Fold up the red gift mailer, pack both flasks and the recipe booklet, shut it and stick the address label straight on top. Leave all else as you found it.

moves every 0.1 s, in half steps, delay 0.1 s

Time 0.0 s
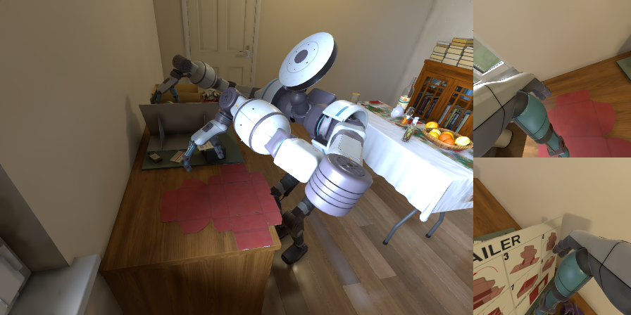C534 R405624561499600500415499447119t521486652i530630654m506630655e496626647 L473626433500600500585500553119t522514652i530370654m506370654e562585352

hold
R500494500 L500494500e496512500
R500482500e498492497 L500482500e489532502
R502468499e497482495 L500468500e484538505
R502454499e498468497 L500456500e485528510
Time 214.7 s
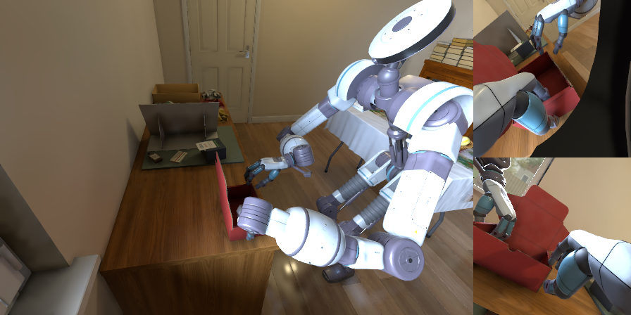C534 R524662442442580487421440484036t521531653i530588655m506585654e587670563 L516673384502600498522498402006t523454652i530428654m506428654e622650349

R507468500i499486497
R511452502502498496500e478488488
R511458502i500504500e479486492
R506476501i501509502e488492496
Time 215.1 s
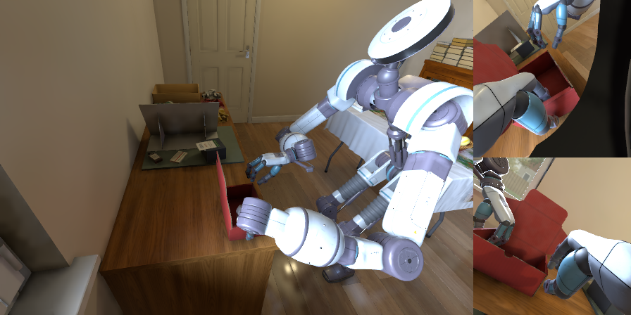C534 R526654442443581487420442483029t521531653i529576653m506586654e583668561 L516673384502600498521498402006t523454652i530428654m506428654e621650349

Ri501509502 Lt501493498m500503499
hold
Ri500502500
R495488529501492497500t500496500i500505500m500503500 L489502502t501486495i499509497m500506497
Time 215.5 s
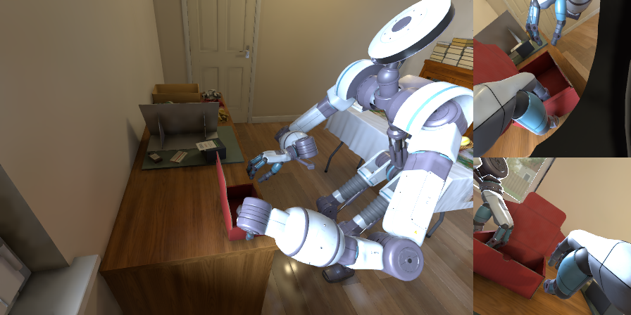C534 R526653442444582487420442482034t521531653i530584655m506585654e583668561 L516673384502600498521498402006t523454652i530428654m506428654e622650349

R491468575503478493500t500493500i500508500m500507500e492444610 L473502506t503476491i499515494m501509496
R487452610505470490500t500490500i500510500m500509500e500420656 L460502511t503475490i499516494
R486446623504468488500t500493500e533434652 L455502515m501509496
R487448620504466488500e568458632 L455502512497498499500i500516494
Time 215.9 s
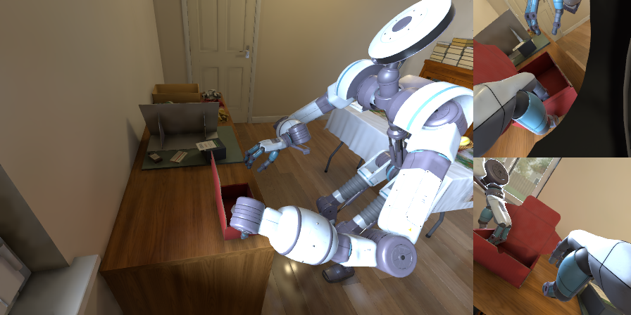C534 R524645460451585481421448467052t521522653i530594654m506594654e584657585 L509673386502600499521498402004t523453652i529429654m506429653e615648352

R488450619505466490500e581464619 L458502508
R485452621505466490500e580458610 L456504509
R483460625505466490500e580456599 L454504510
R478470626506466491500e577462584 L464504511t501487496i500508497m500505498
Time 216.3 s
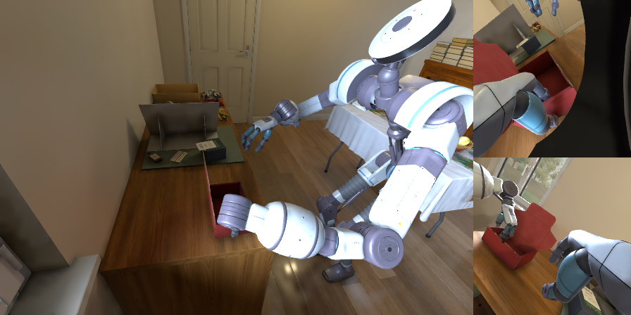C534 R522636484463590475428456446054t521521653i530595654m506595654e600649608 L500673387503600498522498402004t523453652i530429654m507429653e607645357

R477478624507466493500e568438587 L482504505t499500500i499500500m500501500
R477486624507466493500e558396603 Lt500501500i500499500m500499500
R475492625507468493500e552368607
R473500629507468493500e546376587 L501504497500498500500t500500499i500499500m500499500
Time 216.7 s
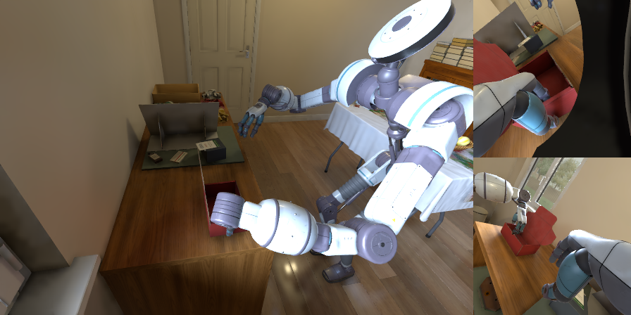C534 R518632509474592472442462428054t521521653i530595654m506595654e612630628 L498673388502600498522497403007t523455653i530428654m506427653e605644358

R471504630508466495500e538412556 Lt500501500i500499500m500499500
R470506628508466495500e527452530 L500484500502500503500t500502500i500498500m500497500
R470508628508466495500e512480511 L504446502506500510500t500508500i500493500m500492500
R472508627508466495500 L510410501509498513500t499512500i500490500m500489500
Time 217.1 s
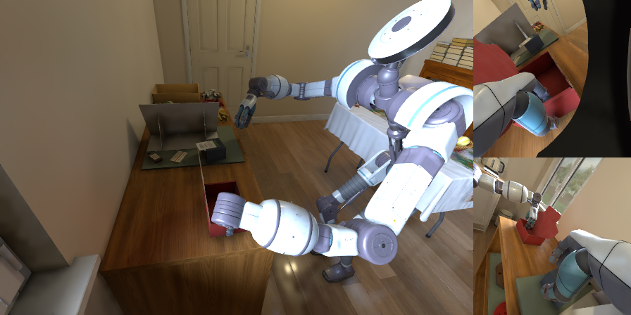C534 R512633535482594472460467415054t521521653i530595654m506595654e618618636 L498669388500600500523500403013t523458652i530425654m506424654e606644357

R473508629510466494500 L515396498510496515500t499513501i500488500m500488501
R472510627512466492500 L530404488511488514500t499513501i500489500m500489501
R472508627513466494500 L551422472510474512500t500512500i500489500m499489500
R473508624511466495500 L574438455511462510500t500508500m499493500
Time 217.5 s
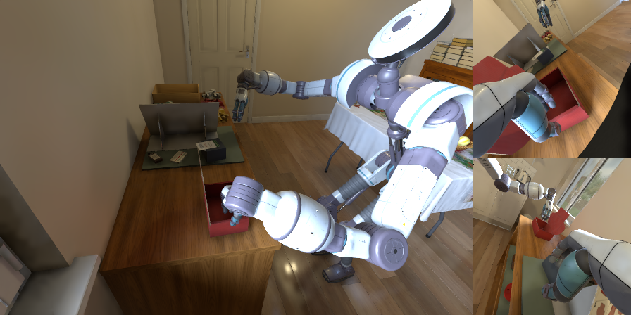C534 R506634561491596474480473406054t521521653i530595654m506595654e614616635 L503650386489599505531509405044t521474653i530410654m506409654e614644350

R474508626511466495500 L592448444512454507500m500497500
R474508626513466494500 L599452439510450505500e624532452
R474508623515468493500 L600456441510450505500e623528459
R477508602512472492500 L597456443510450505500e622522465
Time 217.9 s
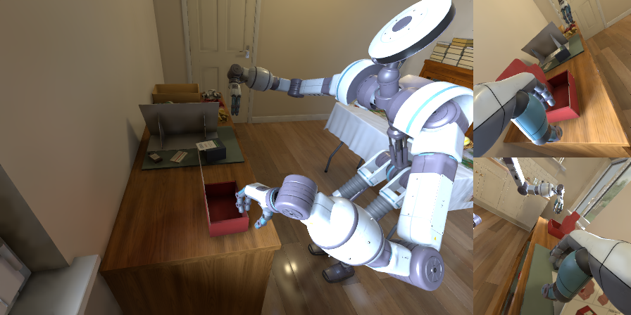C534 R501635586498598479503479402054t521521653i530595654m506595654e604612632 L522639375481598507560517422052t521478653i530406654m506406654e638651341

R487506558508484495500 L598454442510450505500e623514469
R496504519 L602454440509448506500e621512477
L603454439509448506500e615512486
L602452440509448504500e606512494
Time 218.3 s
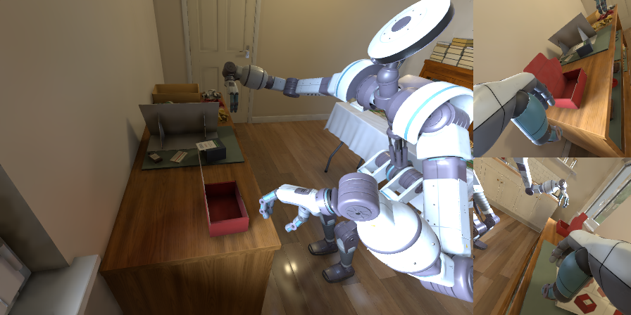C534 R500636593501598482509481402054t521521653i530595654m506595654e599612630 L542629363474596505583525450052t521478653i530406654m506406654e663654337

L598452442509448504500e595514504
L598454442508448505500e586516512
L600456441508448505500e576520518
L585460448507456503500
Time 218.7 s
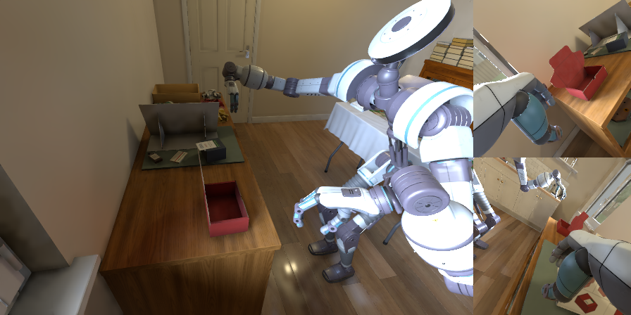C534 R499636594501598482509482402054t521521653i530595654m506595654e599612630 L562620351468595501594531485052t521478653i530406654m506406654e681658340

L550478470504474502500
L515494490502490499500
hold
hold
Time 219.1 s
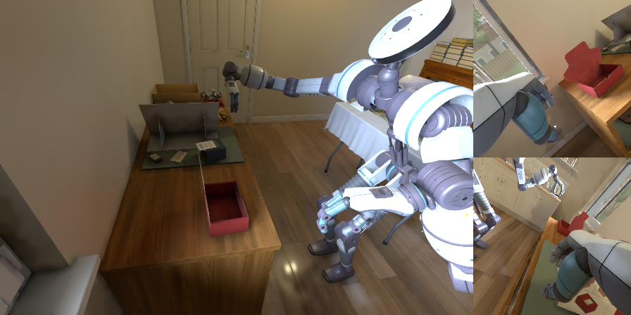C534 R500636594502598483509482402054t521521653i530595654m506595654e599612630 L569617348467595500594533497052t521478653i530406654m506406654e684659341

hold
hold
hold
R500500500 L498500501
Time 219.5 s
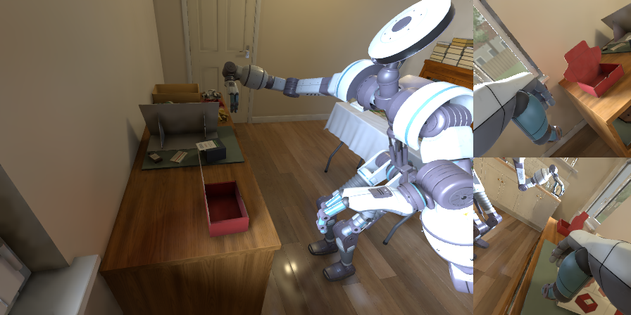C534 R500636593502598483509482402054t521521653i530595654m506595654e599612630 L569617348468595500595532496052t521478653i530406654m506406654e684659341

hold
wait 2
B501499500
B503495500
B507488500
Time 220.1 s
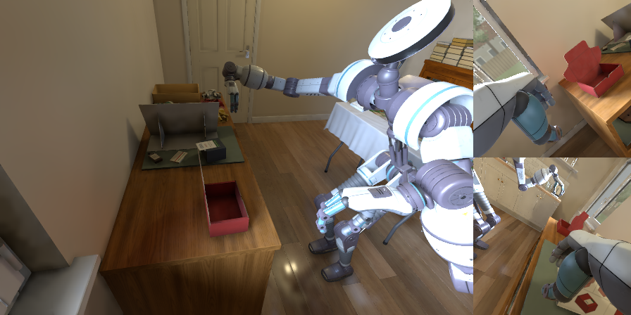C534 R500636594502598483509483402054t521521653i530595654m506595654e598612631 L569617348468595500595532496052t521478653i530406654m506406654e684659341

B511481500
B515474500
B517469501
B519466501
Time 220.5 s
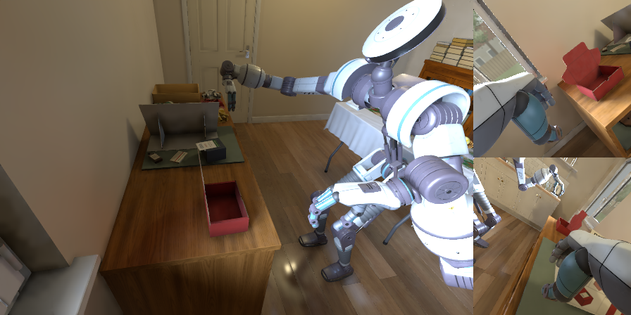C534 R493636601501598483509483402054t521521653i530595654m506595654e591611639 L562617355468595500595532496052t521478653i530406654m506406654e676659349

B520464501
B521464500
L500500500 B520465500
B518469500
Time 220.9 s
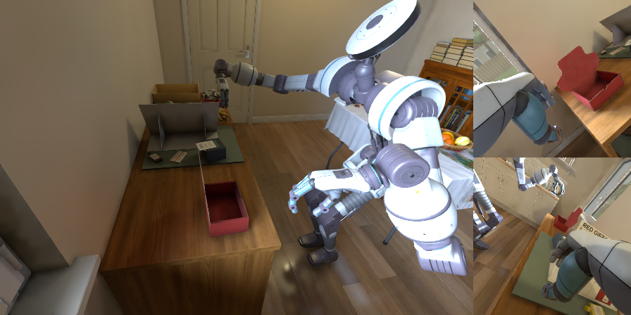C534 R481636613502598483509483402054t521521653i530595654m506595654e579612651 L551617367468595500595532497052t521478653i530406654m506406654e665659362

R502500499 B516473500
B512479500
B508485501
B504493501
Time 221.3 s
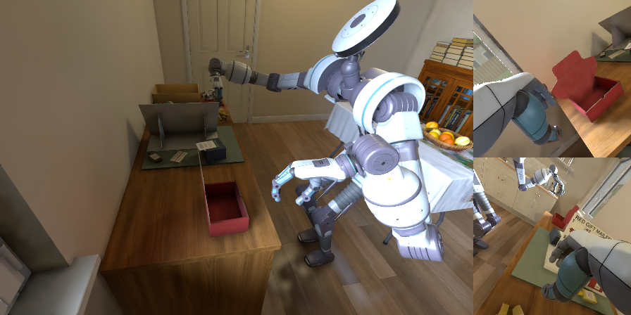C534 R473636622502598482509482402054t521521653i530595654m506595654e572612659 L542617376468595499595532497052t521478653i530406654m506406654e658658369

R503496498
hold
hold
hold
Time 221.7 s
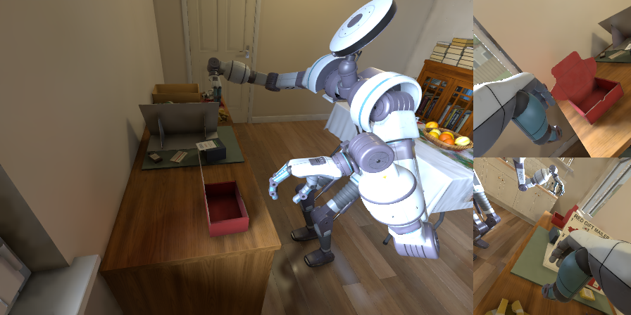C534 R472636622502598483509483402054t521521653i530595654m506595654e571611659 L542617376468595500595532497052t521478653i530406654m506406654e658658370

hold
R457508480502498506500
R417512456505496511500
R393516440507494515500
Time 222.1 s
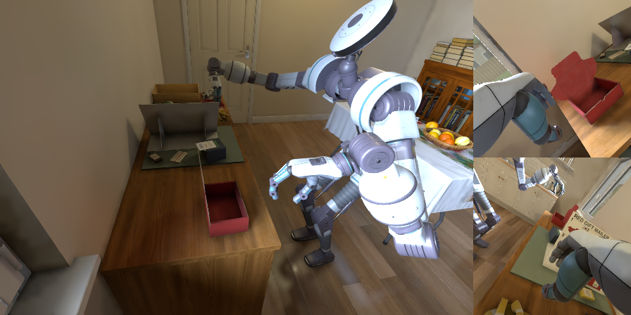C534 R467637620499599483510483402054t521521653i530595654m506595654e564615654 L542616377468595499595532497052t521478653i530406654m506406654e658658370

R391516441508496516500
R393516445506496517500
R395514446506496517500
R395514446508494516500
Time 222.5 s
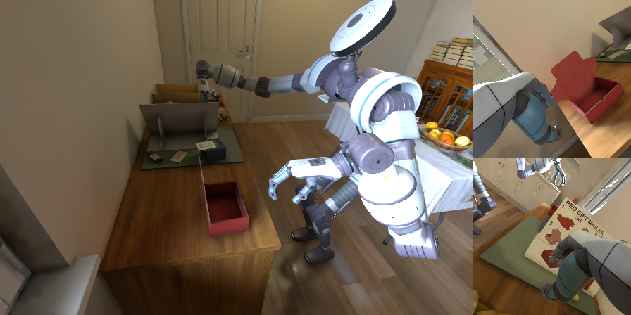C534 R445640608490599486515488402054t521521653i530595654m506595654e546617638 L542617377468595499595532497052t521478653i530406654m506406654e657658370

R393516445509496518500
R392516443509496518500
R393516445507496519500e427470423
R393514445507496519500e427460419
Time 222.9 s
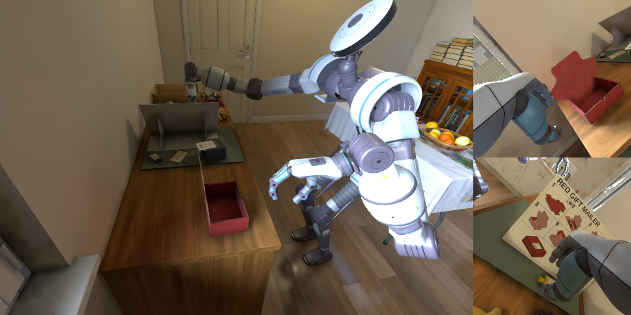C534 R424644597481598490520494402054t521521653i530595654m506595654e530613621 L542617377468595499595532497052t521478653i530406654m506406654e658658370

R401514449508496516500
R435508465505498511500
R474502486
hold
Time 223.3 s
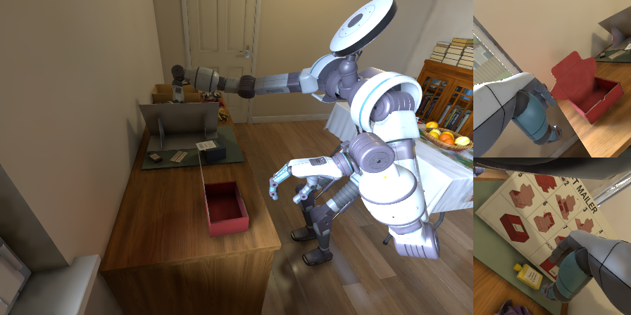C534 R407646588473596493522499403054t521521653i530595654m506595654e520606609 L542617376468595499595532497052t521478653i530406654m506406654e658658370

R502500503502500503500
hold
hold
hold
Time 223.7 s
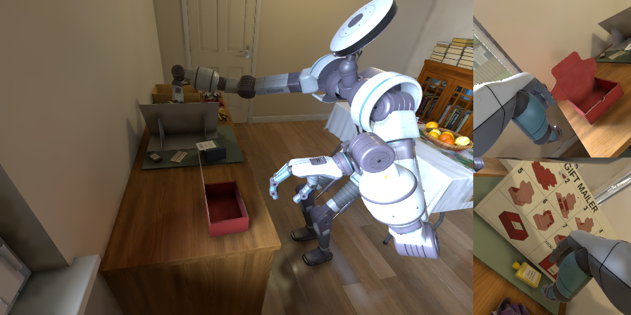C534 R407646589471596494522500403054t521521653i530595654m506595654e521607610 L542617377468595499595532497052t521478653i530406654m506406654e658659370

hold
R503534498501498497500
R507572496501498494500
R507596493500496493500
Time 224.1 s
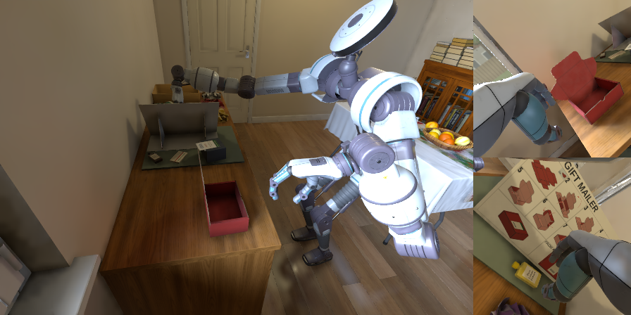C534 R408650589473596494523500403054t521521653i530595654m506595654e521609608 L542616377468595499595532497052t521478653i530406654m506406654e658659370

R506586491500496493500
R506554494
R503520498
hold
